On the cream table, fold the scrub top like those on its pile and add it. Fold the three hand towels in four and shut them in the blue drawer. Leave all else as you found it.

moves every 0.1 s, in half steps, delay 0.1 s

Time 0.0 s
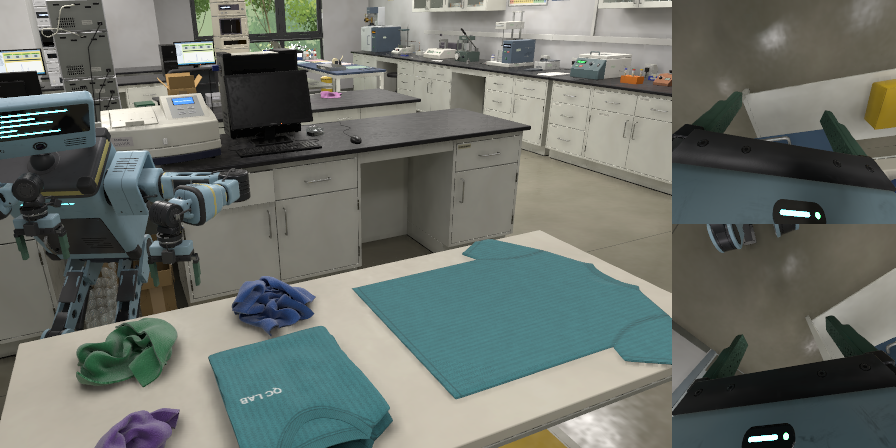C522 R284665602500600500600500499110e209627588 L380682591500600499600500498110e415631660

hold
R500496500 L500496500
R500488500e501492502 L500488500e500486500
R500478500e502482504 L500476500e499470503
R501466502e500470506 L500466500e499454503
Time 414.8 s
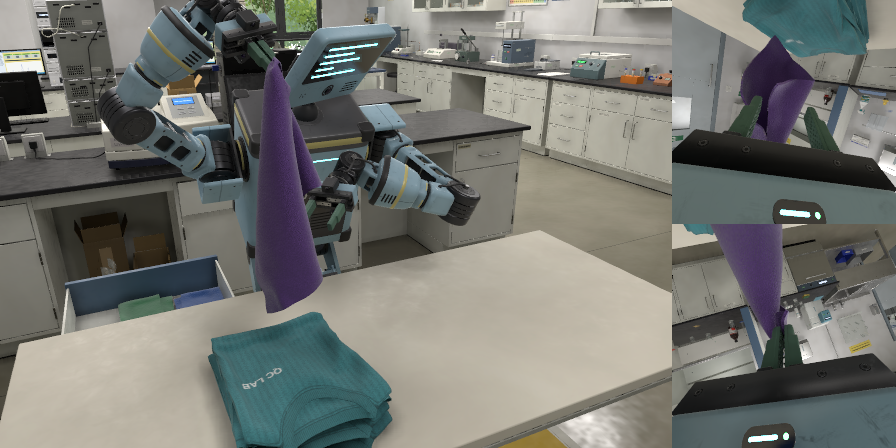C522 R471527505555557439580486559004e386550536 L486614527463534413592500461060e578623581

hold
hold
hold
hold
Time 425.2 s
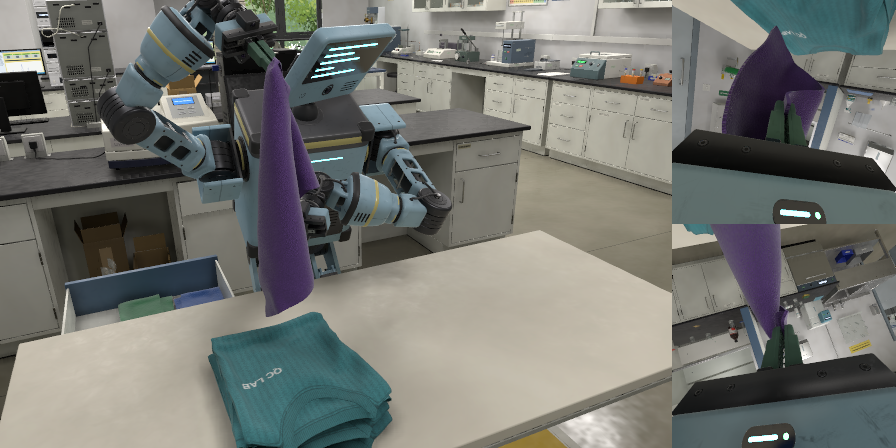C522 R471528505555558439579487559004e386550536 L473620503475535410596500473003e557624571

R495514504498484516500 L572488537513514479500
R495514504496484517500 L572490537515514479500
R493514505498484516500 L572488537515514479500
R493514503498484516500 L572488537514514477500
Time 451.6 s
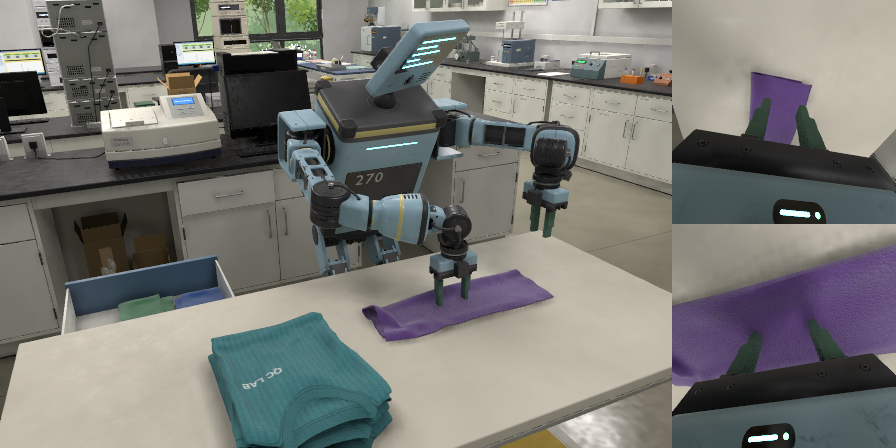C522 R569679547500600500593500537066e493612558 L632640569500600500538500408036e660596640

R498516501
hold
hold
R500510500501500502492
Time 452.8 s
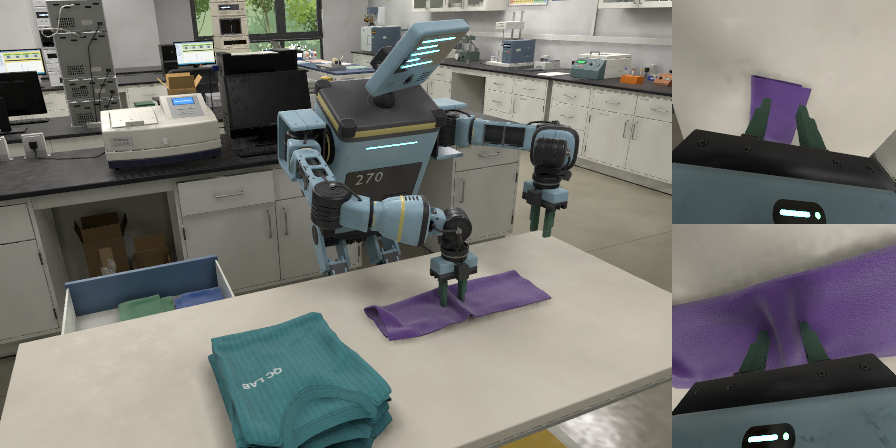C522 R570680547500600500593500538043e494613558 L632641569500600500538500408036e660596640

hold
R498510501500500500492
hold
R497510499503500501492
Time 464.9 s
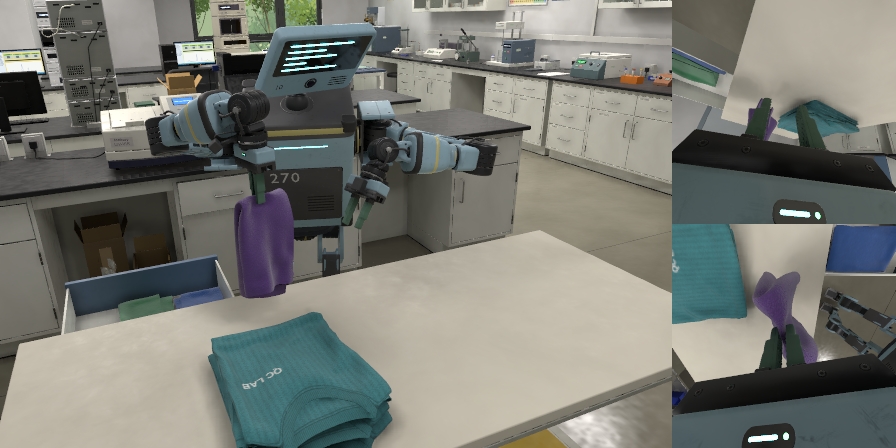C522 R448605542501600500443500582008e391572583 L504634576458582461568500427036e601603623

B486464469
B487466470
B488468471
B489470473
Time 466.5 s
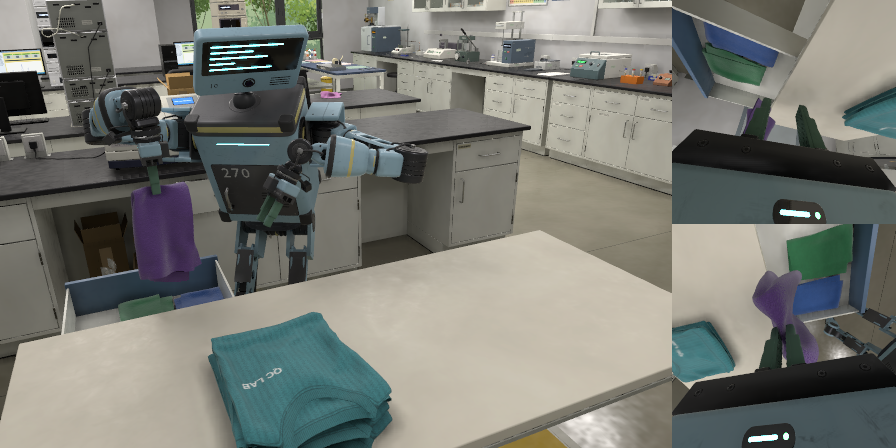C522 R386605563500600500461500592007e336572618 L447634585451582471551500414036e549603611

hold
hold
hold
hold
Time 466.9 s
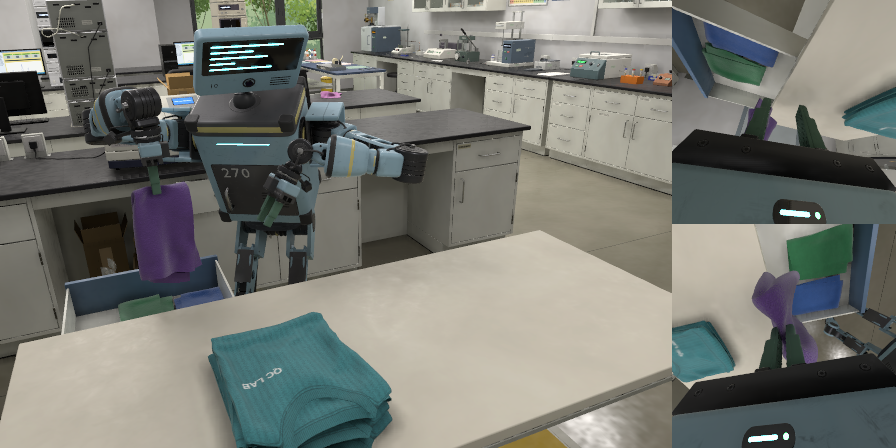C522 R386605563500600500461500592007e336572618 L447634585451582471551500414036e549603611

hold
hold
hold
hold
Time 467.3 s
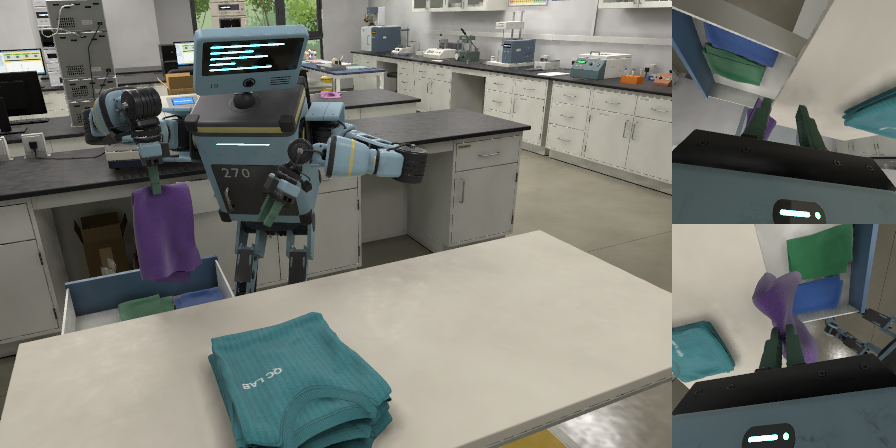C522 R386605563500600500461500592007e336572618 L447634585451582471551500414036e549603611

hold
hold
hold
hold
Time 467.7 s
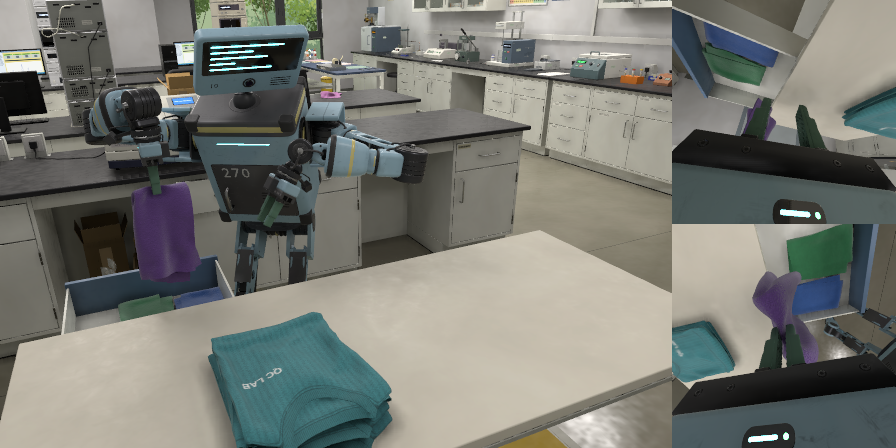C522 R386605563500600500461500592007e336572618 L447634585451582471551500414036e549603611

hold
hold
hold
hold
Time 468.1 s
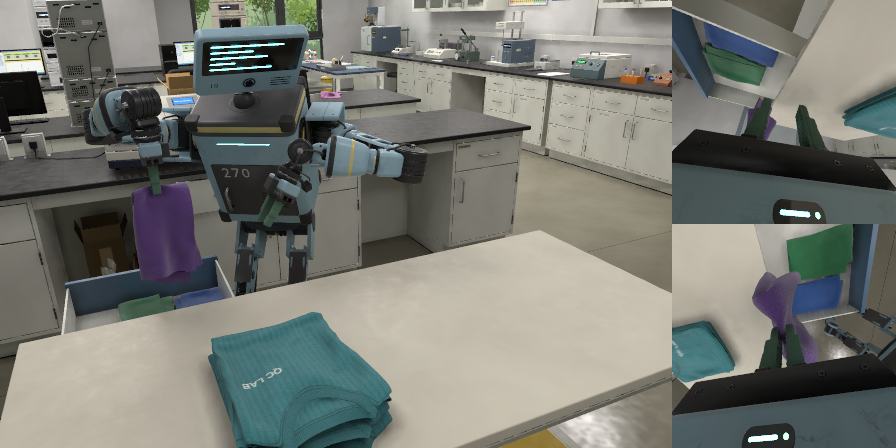C522 R386605563500600500461500592007e336572618 L447634585451582471551500414036e549603611

hold
hold
hold
hold
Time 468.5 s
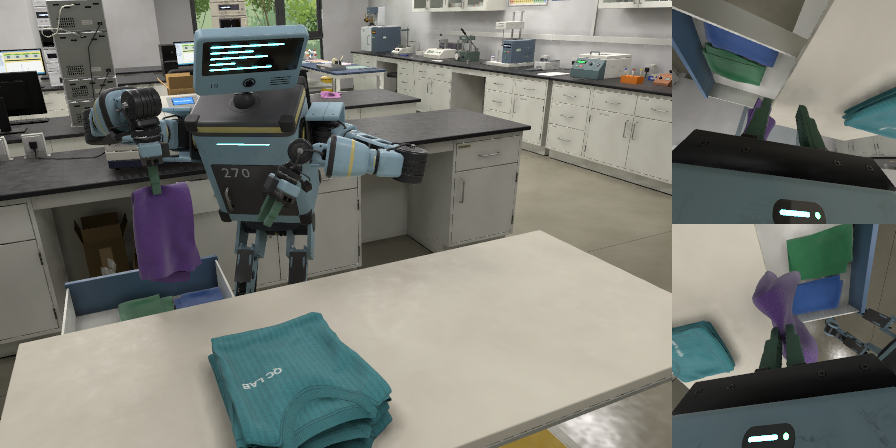C522 R386605563500600500461500592007e336572618 L447634585451582471551500414036e549603611

hold
hold
hold
hold
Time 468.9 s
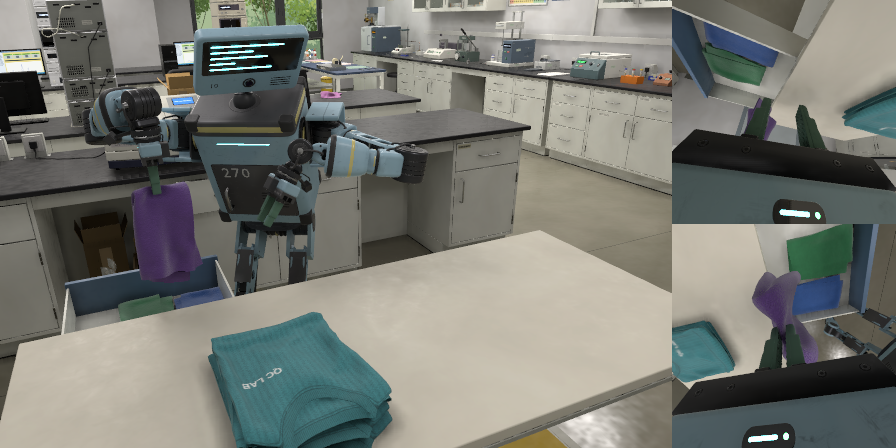C522 R386605563500600500461500592007e336572618 L447634585451582471551500414036e549603611

hold
hold
hold
hold
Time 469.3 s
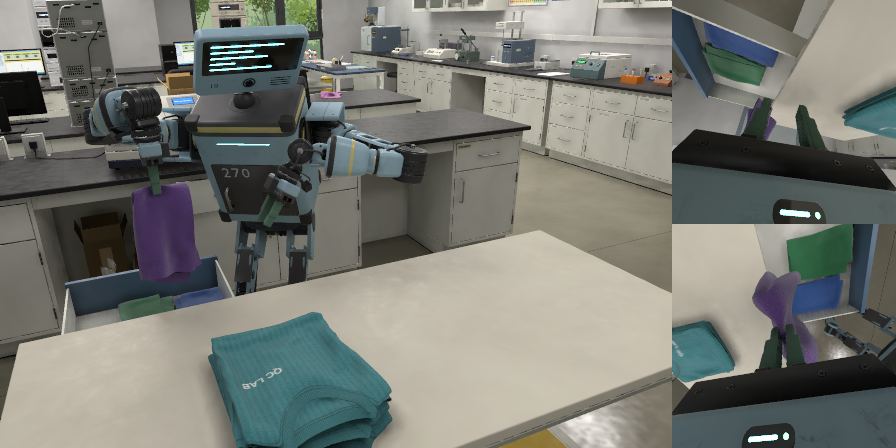C522 R386605563500600500461500592007e336572618 L447634585451582471551500414036e549603611

R468508496e480492510
R436514492500502500500e461490521
R419516492
R421518492
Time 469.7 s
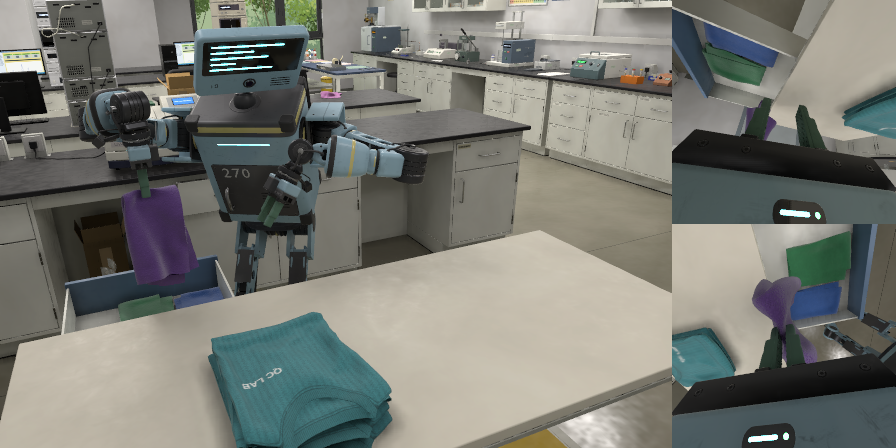C522 R377606562500600500462500592007e332571620 L447634585451582471551500414036e549603611

R423520491500504500500
R424518490
R424516490
R423518491e469506519
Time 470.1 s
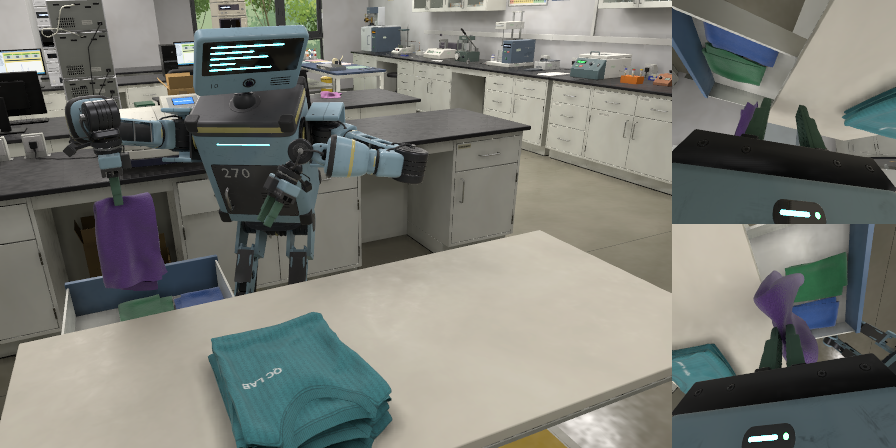C522 R360611560500600501463500593007e323574624 L447634585451582471551500414036e549603611

R423518491498502501500
R427520491
R440536490500502500500
R452548488
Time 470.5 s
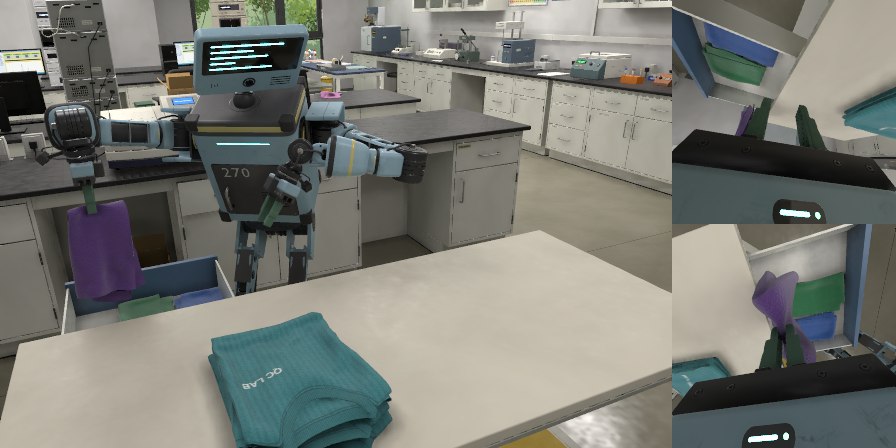C522 R344615559500600500463500593007e316577629 L447634585451582471551500414036e549603611

R456556488
R461556490
R477556492
R491556495e493522503
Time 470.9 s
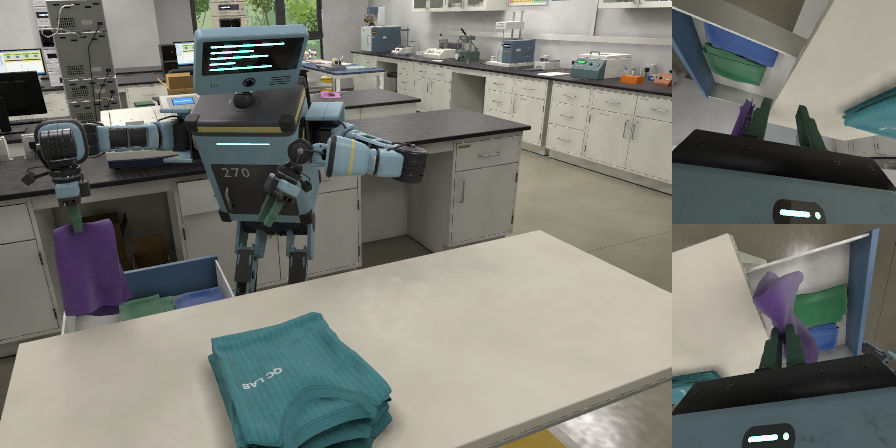C522 R335627557500600500463500593007e313583630 L447634585451582471551500414036e549603611

R498556496e494518502
R499556498e494526502
R500554496e499532498
R498554496
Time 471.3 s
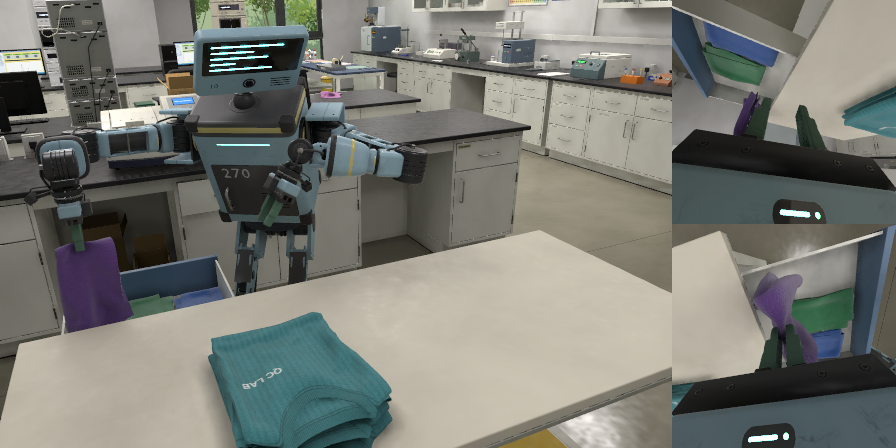C522 R334640556500600500463500593007e312588630 L447634585451582471551500414036e549603611

R499532498
hold
hold
hold
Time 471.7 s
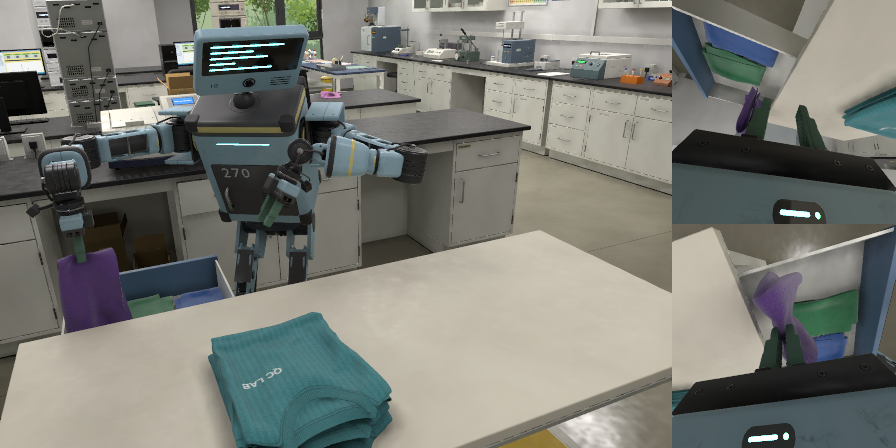C522 R334646556500600500463500593007e312592630 L447634585451582471551500414036e549603611

hold
R499500498500502500500
hold
hold
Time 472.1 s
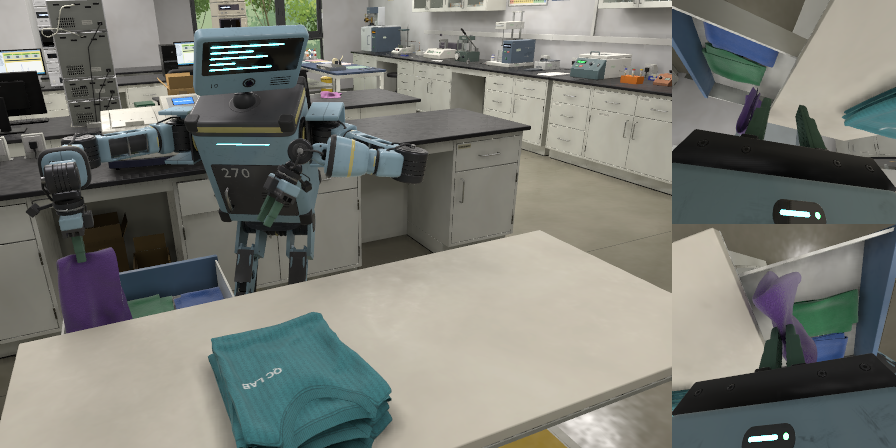C522 R334646555500600500463500593007e312592630 L447634585451582471551500414036e549603611

hold
hold
hold
hold
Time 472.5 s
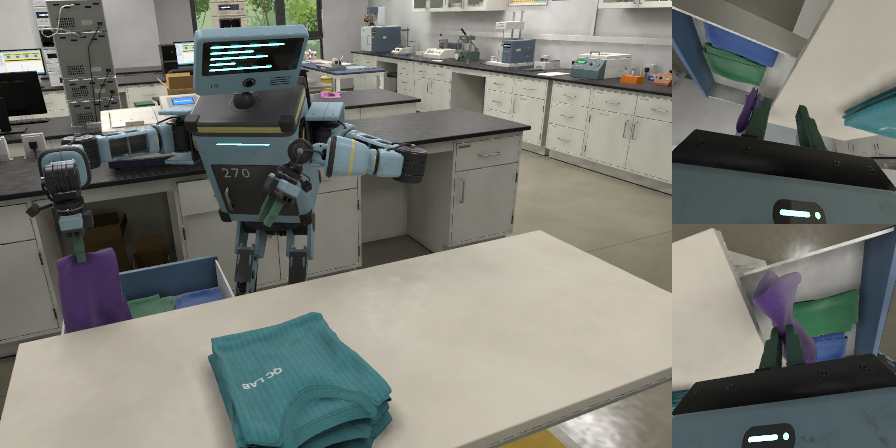C522 R334646555500600500463500593007e312592630 L447634585451582471551500414036e549603611

hold
hold
hold
hold
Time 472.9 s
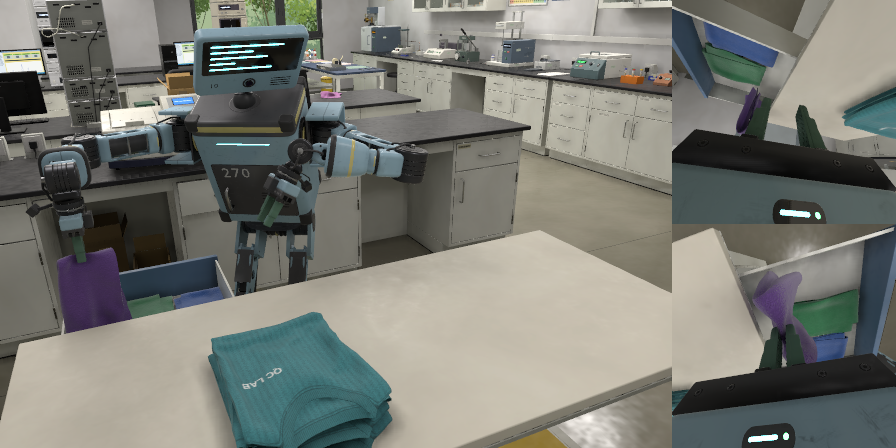C522 R334646555500600500463500593007e312592630 L447634585451582471551500414036e549603611

hold
hold
hold
hold
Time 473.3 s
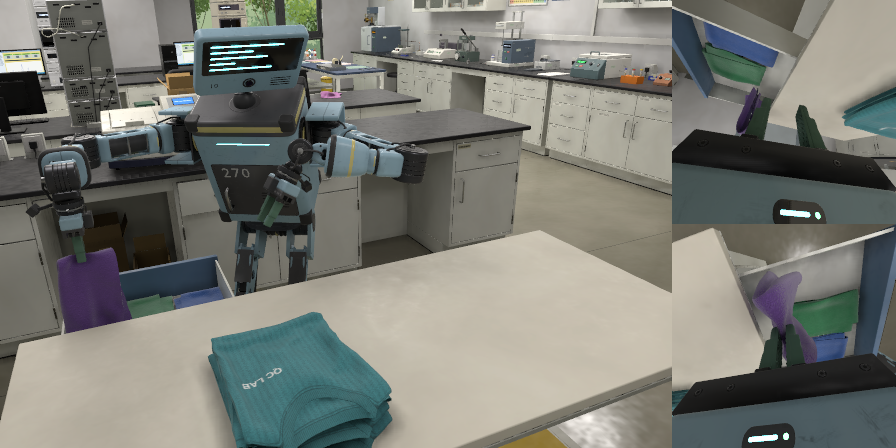C522 R334646555500600500463500593007e312592630 L447634585451582471551500414036e549603611

hold
hold
hold
hold
hold
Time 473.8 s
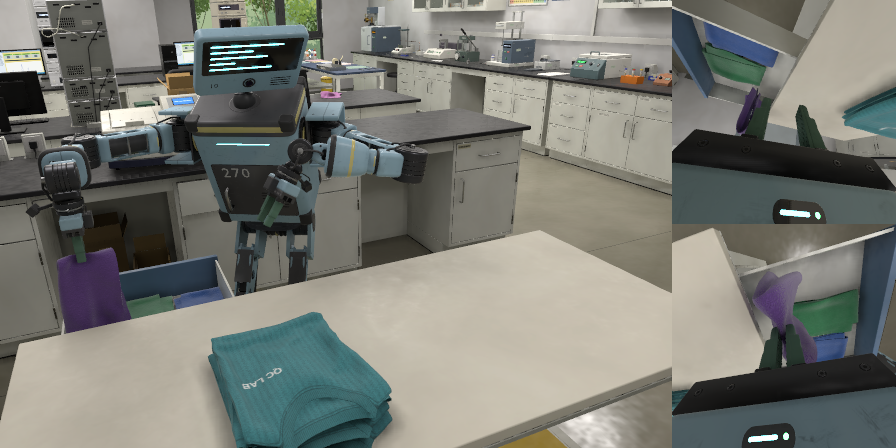C522 R334646555500600500463500593007e312592630 L447634585451582471551500414036e549603611

hold
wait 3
R508512482
R513526464
R517534456
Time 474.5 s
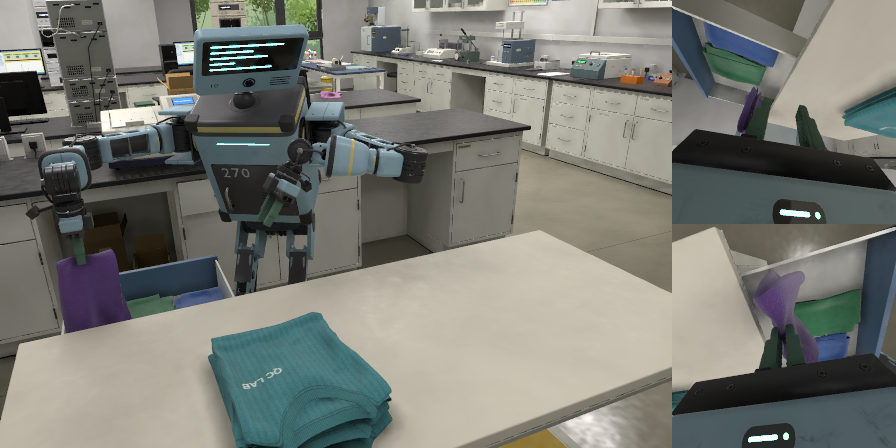C522 R335647553500600500463500593007e313593628 L447634585451582471551500414036e549603611

R511534465
R494538516
R470540569
R458542597e408512581
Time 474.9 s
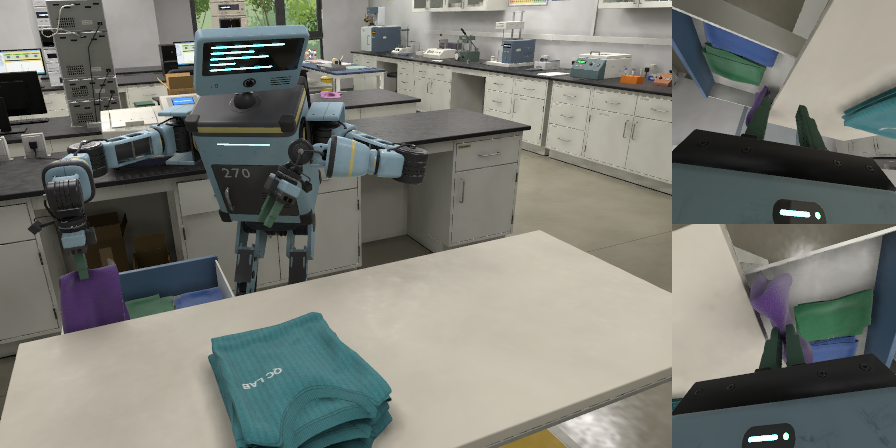C522 R336656552500600501463499593007e318597625 L447634585451582471551500414036e549603611

R458540602e418508584
R463548598
R464556591
R464568586
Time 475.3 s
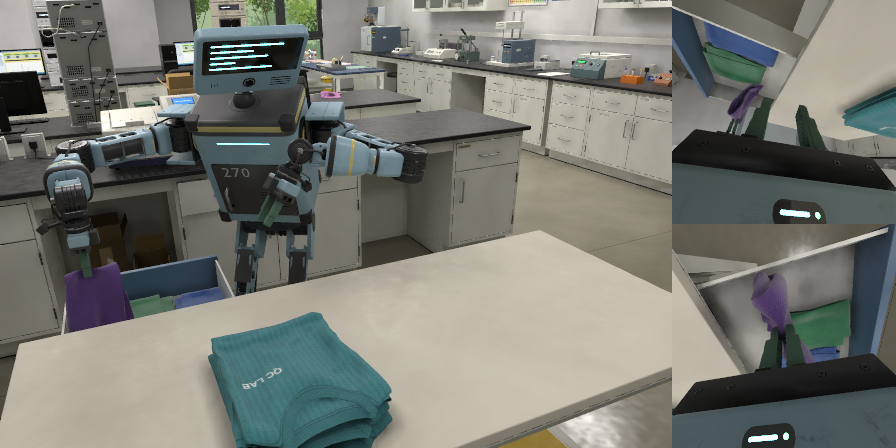C522 R327666573500600500463500593007e300600642 L447634585451582471551500414036e549603611

R468574578500502500500
R474576567
R476574557
R478574552e486512534
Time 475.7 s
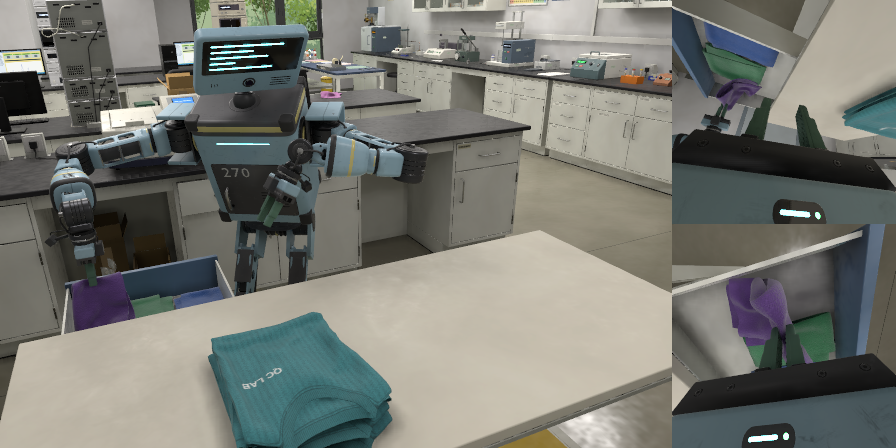C522 R321681589500600500464500593007e292605657 L447634585451582471551500414036e549603611

R478574552
R480562545
R483554542
R486550538
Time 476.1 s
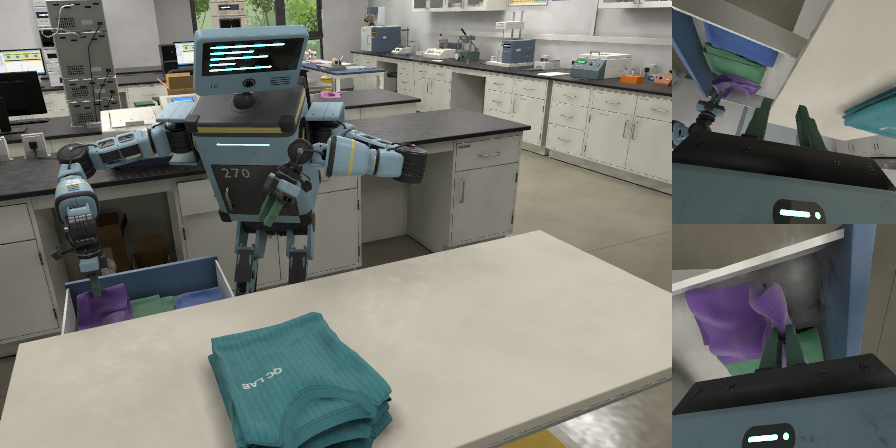C522 R317696600500600500464500593007e290608664 L447634585451582471551500414036e549603611

R486548534
R491528521
R497510508
hold
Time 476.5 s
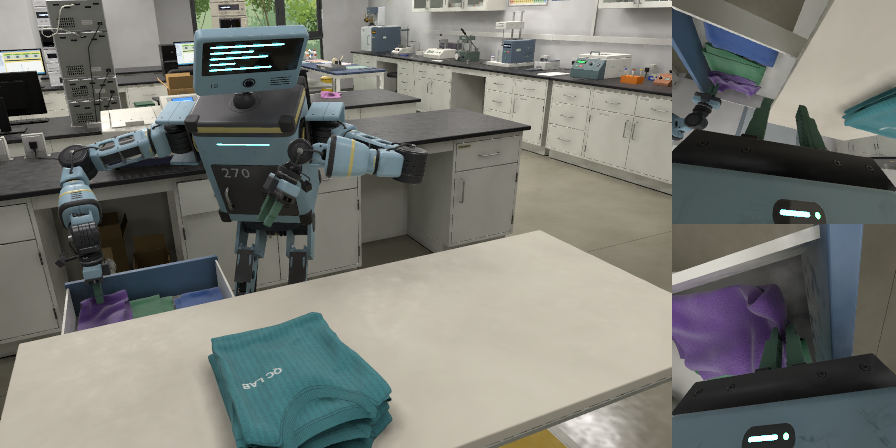C522 R314704606500600500463500593007e289611668 L447634585451582471551500414036e549603611

hold
R497500508
R494502518
R494504522
R497504519
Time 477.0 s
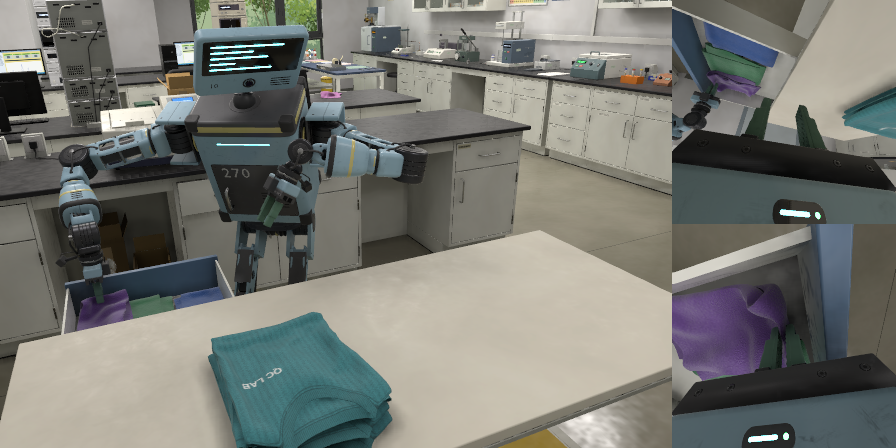C522 R314704607500600500464500593007e288610670 L447634585451582471551500414036e549603611

R498502512
hold
hold
hold
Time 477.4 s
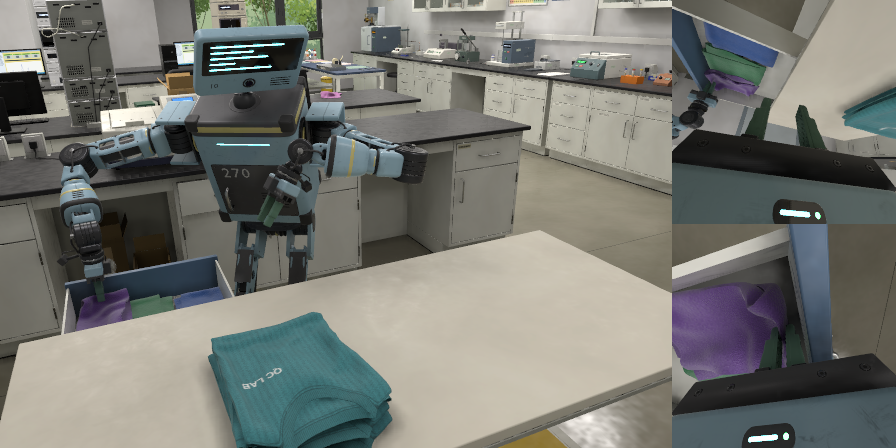C522 R313705610500600500464500593007e288610672 L447634585451582471551500414036e549603611

R501502497500500500521
R503506492
R504506490
R503502492
hold
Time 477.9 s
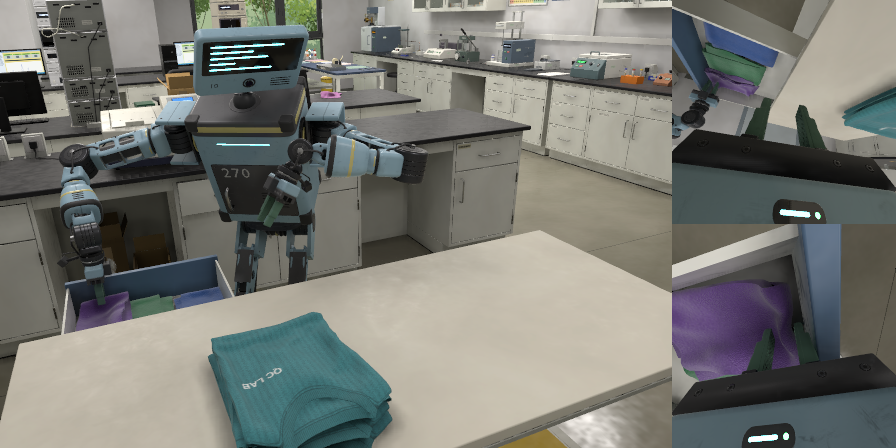C522 R314706609500600500464500593028e288611670 L447634585451582471551500414036e549603611

R500496500
R500484500
R501470502
R504454500
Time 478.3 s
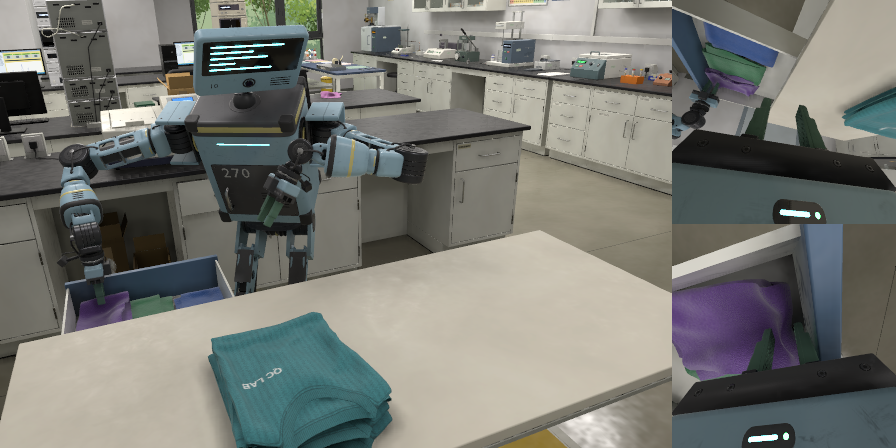C522 R314704608500600500464500593028e288610671 L447634585451582471551500414036e549603611

R507442497
R511436495
R514438496
R524436496e497476499
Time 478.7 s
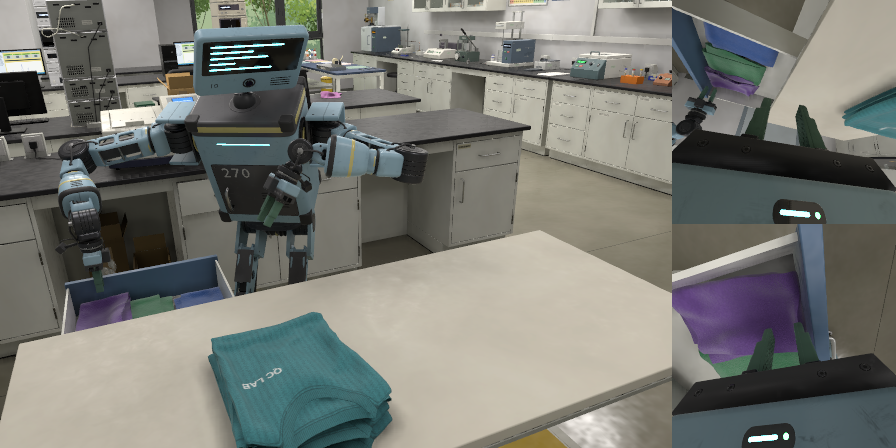C522 R315693608500600499464501593028e287607674 L447634585451582471551500414036e549603611

R534434494
R539432495
R537436495
R523460497
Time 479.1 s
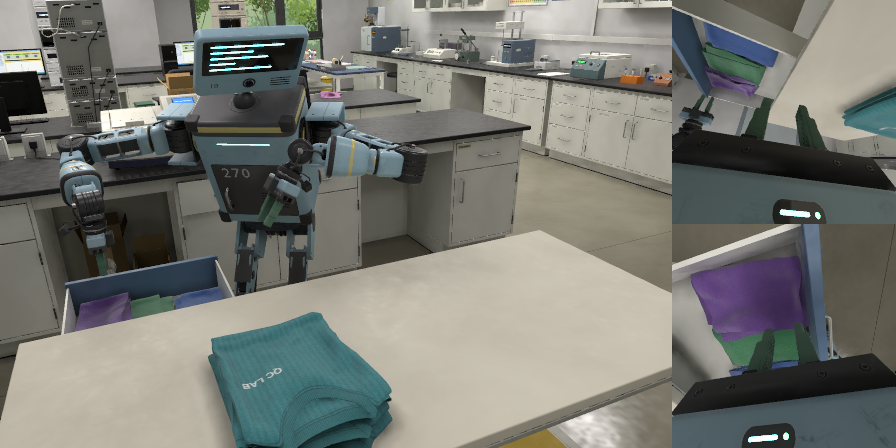C522 R322678607500600499464501593028e286602673 L447634585451582471551500414036e549603611

R508488499
hold
hold
R500500500
hold
